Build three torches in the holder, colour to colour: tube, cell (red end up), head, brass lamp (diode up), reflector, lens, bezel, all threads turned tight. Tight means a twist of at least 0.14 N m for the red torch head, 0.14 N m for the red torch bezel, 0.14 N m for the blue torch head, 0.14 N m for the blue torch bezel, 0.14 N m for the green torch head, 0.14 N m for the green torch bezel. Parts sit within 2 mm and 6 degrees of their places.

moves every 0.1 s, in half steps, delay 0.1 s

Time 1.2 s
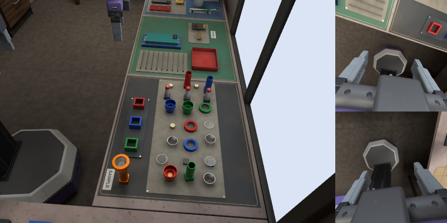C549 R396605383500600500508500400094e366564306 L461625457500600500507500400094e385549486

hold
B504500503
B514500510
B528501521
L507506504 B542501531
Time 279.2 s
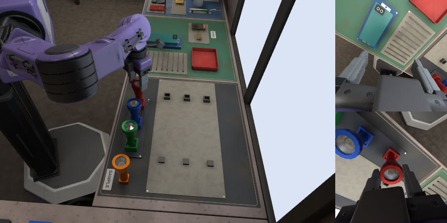C549 R480652415500600500437500578048e459574338 L501626507500600500535500406094e420549514

R500500500501638498500
R500500500500638500500
R500500500500638500500
R500500500500638500500
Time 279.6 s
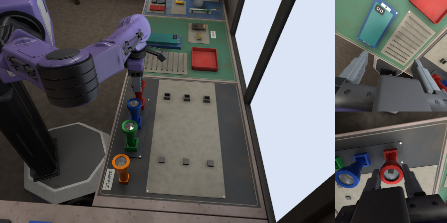C549 R480652415500600500511500599048e459576337 L501625507500600500535500406094e420549514

R500500500500638500500
R500500500500638500500e501516494
R500500500500640500500
R500500500501640498500
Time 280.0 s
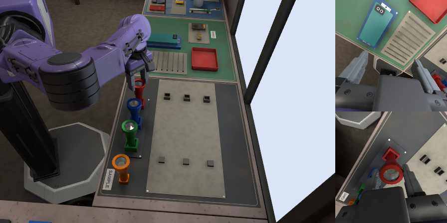C549 R480653415500600500578500563048e460578337 L501626507500600500535500406094e420549514

R500500500501640498500
R499500502501638498500
R500500500500630500500
R502500501500594500500
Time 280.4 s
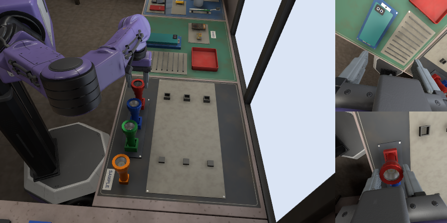C549 R480653415500600500599500489048e460580336 L501625507500600500535500406094e420549514

R502500501500554500500
hold
hold
hold
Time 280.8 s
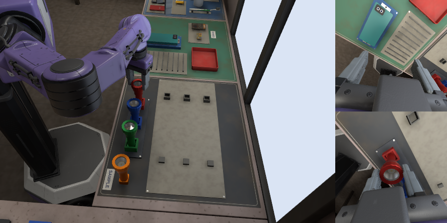C549 R480653416500600500591500458048e460581336 L501625507500600500535500406094e420549514

hold
R500500500500456500510
R500500500500412500508
R500500500500376500500
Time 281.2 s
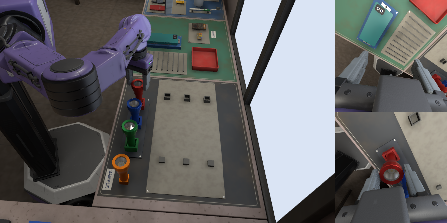C549 R480653416500600500595500467058e460581336 L501626507500600500535500406094e420549514

R500498500500364500500
R500498500500362500500
R498500499500362500500
R498500499500362500500
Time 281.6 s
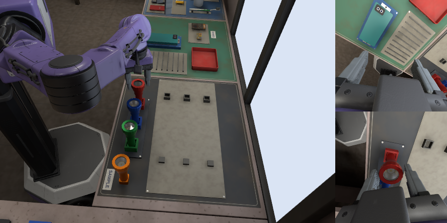C549 R480653415500600500591500541056e460579336 L501626507500600500535500406094e420549514

R500500500500362500500
R500500500500362500500
R500500500500362500500
R499500502500360500500
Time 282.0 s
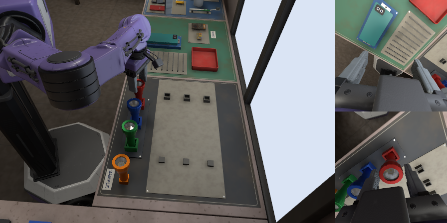C549 R480653415500600500535500594056e460577337 L501626507500600500535500406094e420549514

R499500502500360500500
R500498500500360500500
R500498500500362500500
R500500500500362500500
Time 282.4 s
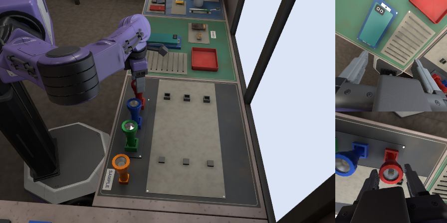C549 R480653415500600500458500591056e460575337 L501626507500600500535500406094e420549514

R500500500500362500500
R500500500500362500500
R500500500500362500500
R500500500500360500500
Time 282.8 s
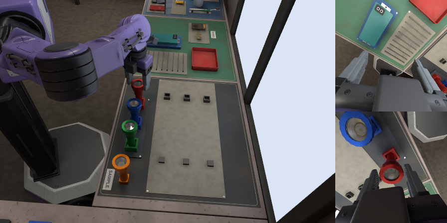C549 R480653415501600500406501534056e459573338 L501626507500600500535500406094e420549514

R500500500500360500500e499496502
R500498500500360500500
R498500499499362502500
R500500500499362502500
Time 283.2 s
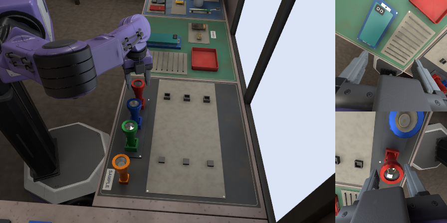C549 R480653416501600500406501466056e459572338 L501626507500600500535500406094e420549514

R500500500500362500500
R500500500500362500500
R500498500500362500500
R498500499500362500500
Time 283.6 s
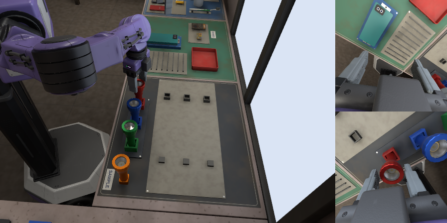C549 R480653415500600500467500406056e459570339 L501626507500600500535500406094e420549514

R500500500500360500500
R499500502500360500500
R500500500500368500500
R500500500498406499500
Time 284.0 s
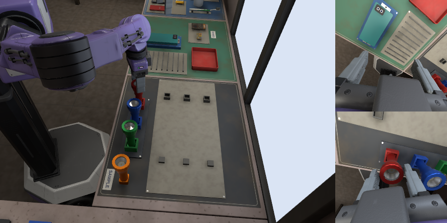C549 R480653416500600500544500410056e458568340 L501626507500600500535500406094e420549514

R500500500500448500500
hold
hold
hold
